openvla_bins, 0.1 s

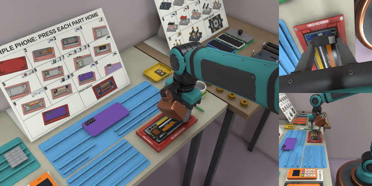R 133 68 920, -1 73 68, 68 50 -53, 47. Camera 702, 0 -73 -68

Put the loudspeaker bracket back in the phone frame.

129 129 129 128 128 128 99
